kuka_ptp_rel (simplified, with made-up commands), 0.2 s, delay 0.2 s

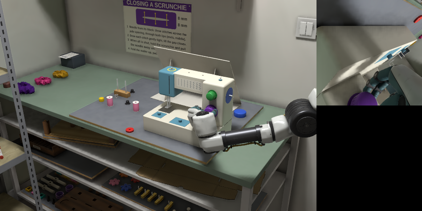R joints 30 3 47 -72 -81 -12, 478 -442 943, -50 -87 0, 76 -43 -49, 37, tips 15 20 124, 24 72 125, 6 72 125, -10 43 56, -22 42 51. Torso joints 431. Base. Camera 546 835 1570, 9 -90 -42, -100 -9 -2

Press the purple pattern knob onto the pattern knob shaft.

PTP_REL {A1 -0.19, A2 0.33, A3 0.26, A4 0.33, A5 0.19, A6 -0.12}
GRIP(22.3)
